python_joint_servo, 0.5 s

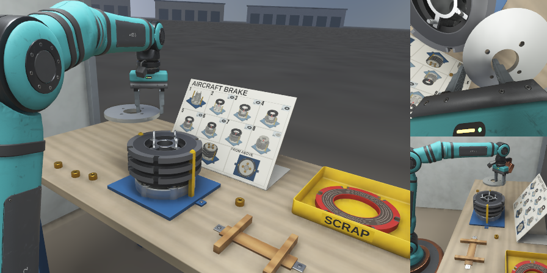R joints -2 9 84 -1 86 -18, 756 26 206, 0 -1 -100, -36 93 -1, 61. Camera -147 -336 482, 92 18 -35, 21 -98 4
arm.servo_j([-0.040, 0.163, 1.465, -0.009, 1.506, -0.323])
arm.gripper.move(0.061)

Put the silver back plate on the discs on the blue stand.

arm.servo_j([0.136, 0.050, 1.601, -0.001, 1.489, -0.497])
arm.gripper.move(0.051)
